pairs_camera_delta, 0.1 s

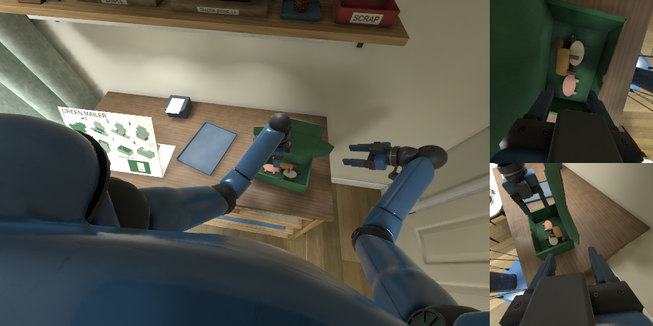R 412 -32 728, -64 -7 77, 55 -74 38, 64. L 149 -21 823, 13 50 86, -29 85 -45, 64. Base. Camera 833, 0 -49 -87

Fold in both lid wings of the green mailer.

R: position x=-5 y=-1 z=+7 rotation rx=+0.0 ry=+0.1 rz=+0.0 | L: position x=-46 y=-18 z=-7 rotation rx=-1.5 ry=+6.2 rz=-6.4 | base forward=+0 left=+0 turn_left=+0.0
